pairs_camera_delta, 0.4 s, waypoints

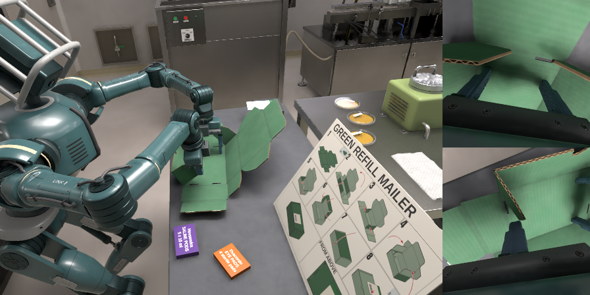R -67 72 976, 12 68 73, -3 -73 68, 0. L -53 12 1139, 6 89 45, 100 -5 -2, 90. Base. Camera 648, -5 -83 -55

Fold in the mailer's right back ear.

R: position x=+83 y=+9 z=-47 rotation rx=+5.0 ry=+8.1 rz=-7.1 | L: position x=+1 y=+14 z=+11 grip=+1
